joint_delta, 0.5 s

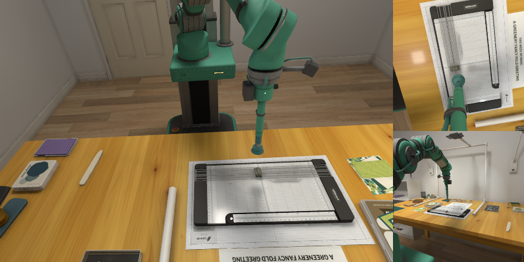R joints -15 48 8 49 -25 86 -100, 765 186 117, 4 1 -100, 100 0 4, 40. Torso joints 477. Camera 1226 66 577, -77 -6 -64, -1 100 -8

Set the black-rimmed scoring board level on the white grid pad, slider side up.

R500413523579505487505500
